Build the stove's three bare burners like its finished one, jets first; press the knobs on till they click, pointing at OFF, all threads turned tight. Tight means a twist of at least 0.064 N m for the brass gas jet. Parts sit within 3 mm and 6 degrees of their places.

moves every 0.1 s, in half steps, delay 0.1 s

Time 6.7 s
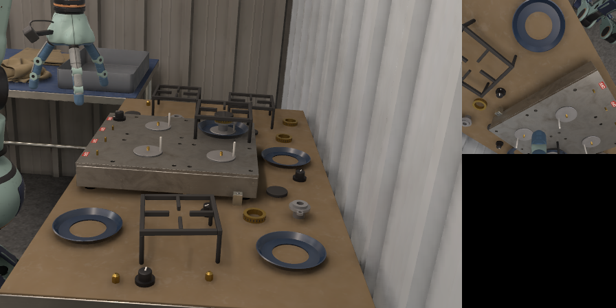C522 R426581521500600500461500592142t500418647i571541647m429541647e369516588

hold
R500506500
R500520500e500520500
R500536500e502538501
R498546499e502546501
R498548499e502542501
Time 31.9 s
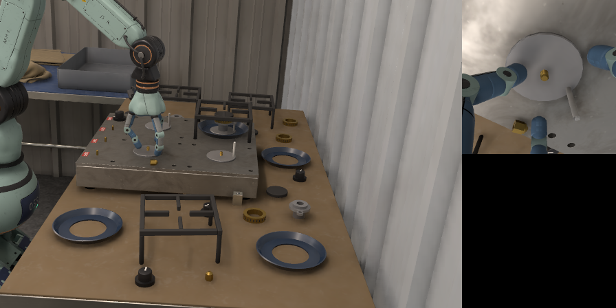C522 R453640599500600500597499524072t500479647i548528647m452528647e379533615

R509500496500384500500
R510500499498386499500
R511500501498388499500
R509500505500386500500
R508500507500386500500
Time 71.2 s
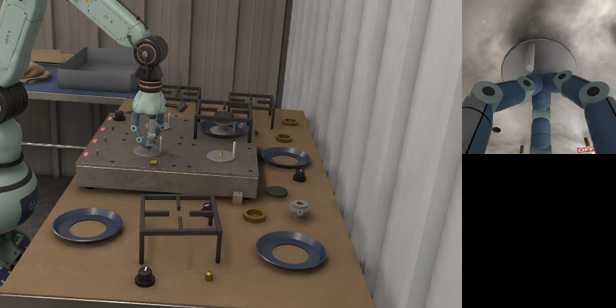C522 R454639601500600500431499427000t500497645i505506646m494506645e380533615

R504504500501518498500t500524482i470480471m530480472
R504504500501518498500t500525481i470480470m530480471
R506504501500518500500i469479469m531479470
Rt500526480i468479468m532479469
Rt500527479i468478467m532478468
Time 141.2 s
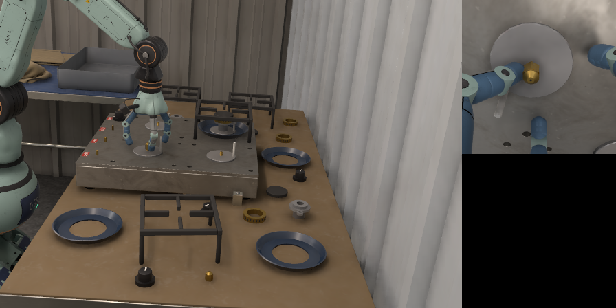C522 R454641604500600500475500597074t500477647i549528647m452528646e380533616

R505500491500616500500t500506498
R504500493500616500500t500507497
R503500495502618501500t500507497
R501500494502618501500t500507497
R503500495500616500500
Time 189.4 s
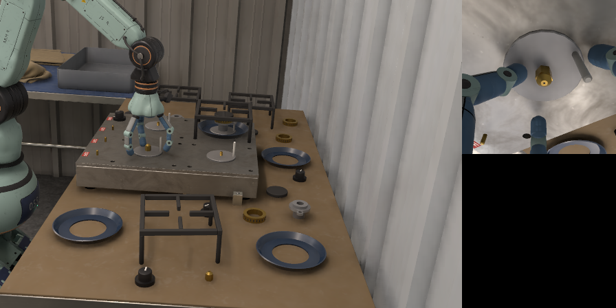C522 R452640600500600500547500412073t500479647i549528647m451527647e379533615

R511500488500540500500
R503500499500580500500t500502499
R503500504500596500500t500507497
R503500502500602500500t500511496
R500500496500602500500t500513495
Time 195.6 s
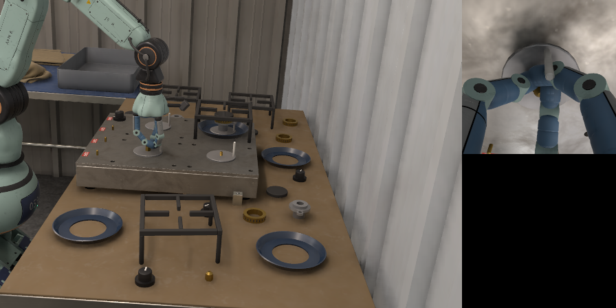C522 R455641601500600500462500408004t500492645i508493642m510506636e381534615

R495498497500518500500
R495498497500520500500t500497502i496510505m485497511
R495498497500520500500
R497500498499518502500i494509503m486496509
R496504500501518503500t500513494i483503493m496492500
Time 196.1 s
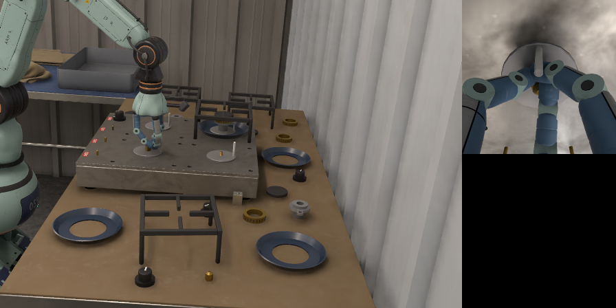C522 R455640601501600500446501416007t500488648i511493646m508505640e380533615

R495506502502520501500t500525485i469495479m510485488
R495506502500520500500t500534475i459490463m520479474
R495504502499518502500t500532476i460490465
R496504500499518502500i461491466m517479477
R495502497500518500500t500529478
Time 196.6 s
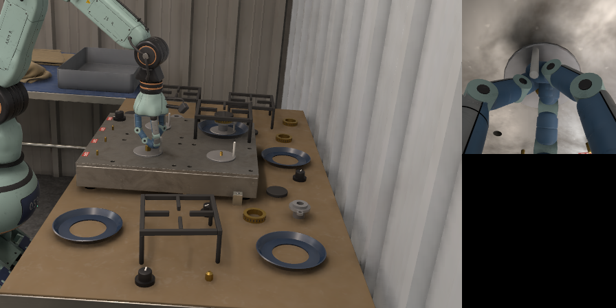C522 R455641602500600500432500426006t500496645i510487643m512501636e381534615

R491500495500518500500t500525481i461497469m514484481
R490500494499518502500
R491500492499518502500t500525480m515483480
R491500492501518503500t500525481i460496468
Rt500526481i458495467m516482479
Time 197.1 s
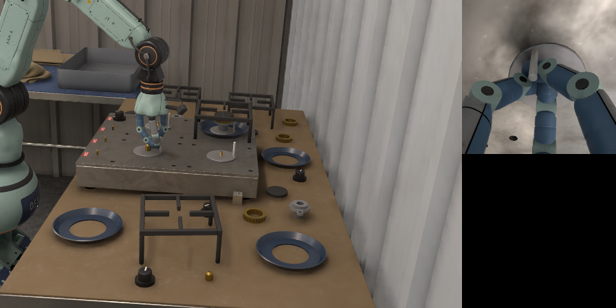C522 R455641602501600500421501439005t500498643i510486643m513501636e381534615

R490502490499504502500t500527481m517482479
R490502490t500528480i457495465m518482478
Rm518482477
R497500496500500500500i457495464m518481476
Rt500528478
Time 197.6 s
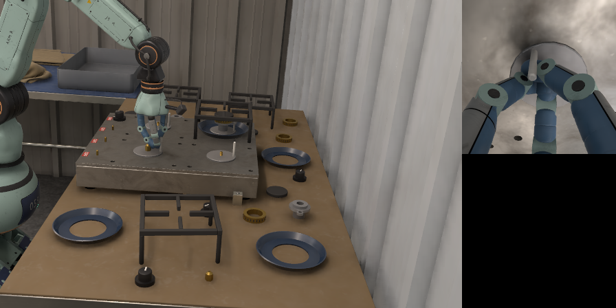C522 R456640603501600500419501442005t500499645i509486644m514501638e381534615

Rt500528478i456494463m519480474
hold
R498500499500500500500
hold
Ri458494464m518478473
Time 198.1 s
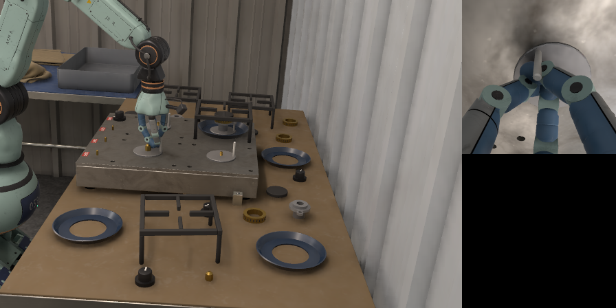C522 R456640603501600501418502442007t500503644i507486644m515503639e381534615

Ri458493464m518479473
R498500499500500500500i458492464
Rt500526479m517480473
Rm517480472
Ri459491463m516480473
Ri460491463
Rt500522482i464491466m514483477
Rt500507492i478499482m499492493
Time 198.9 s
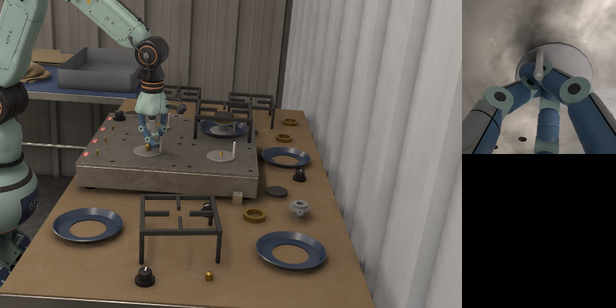C522 R456640604502600501418503443008t500504644i506485644m516503638e381534615

Rt500486501i503513498m476506507
Rt500476503i516520501m465512510
R500498496i516521502m465512512
Rt500482504i511515502m468512513
Ri504507501m469511512
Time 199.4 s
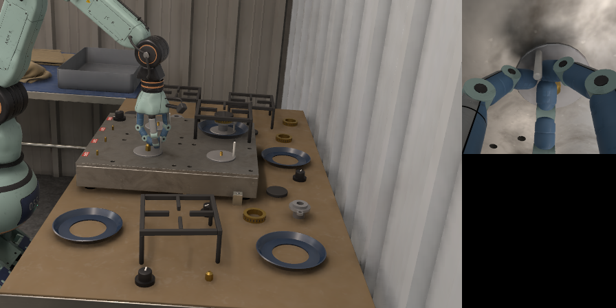C522 R456640603502600501418502442006t500489645i516497643m505505637e381534615

Rt500497499i500504501m468514512
Rt500499499i498503501m472513508
Rm496501501
Ri498501501m507496498
Rm511494497
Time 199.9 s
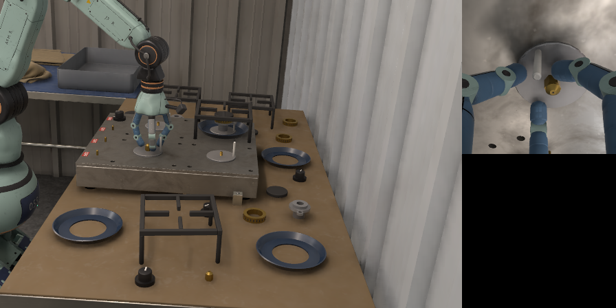C522 R456640603501600501418502442037t500479646i521509646m470517649e381534615

Rm508496498
Ri499501500
hold
hold
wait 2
R493502492498466503500
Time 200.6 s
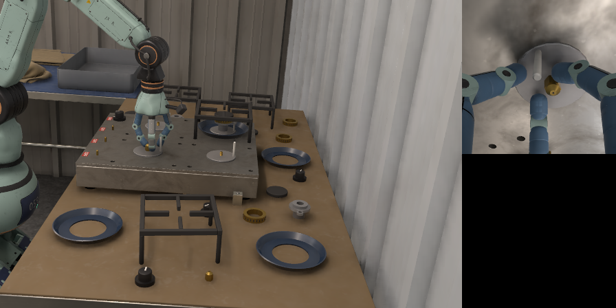C522 R456640603502600501418502442028t500478646i519511646m481511647e381534615

R488504484498432503500
R491502488499422502500
R495500497500422500500
R499500502500420500500
R500500500500426500500
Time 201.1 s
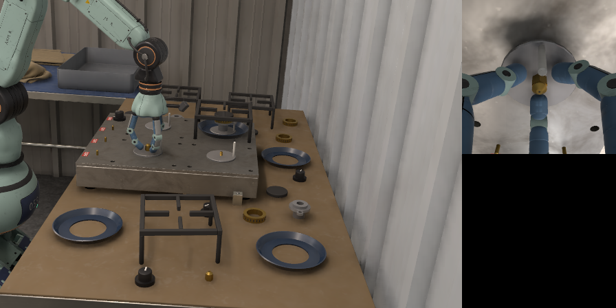C522 R454641601500600500461500408028t500478646i519511646m481511647e381534615

R500500500500454500500
hold
hold
hold
Rt500505500i496498500m505497500
hold
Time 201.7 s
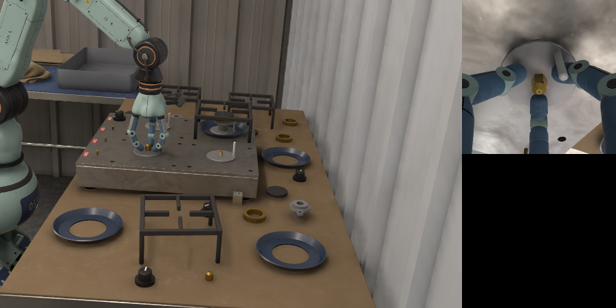C522 R454641601500600500496500400028t500478646i519511646m481511647e381534615

Rt500505500i496498500m505497499
Rt500505500i496498500m505497499
Rt500505500i496498500m505497500
Rt500505500i496498500m500501500
Rt500505500i496498500m499500499
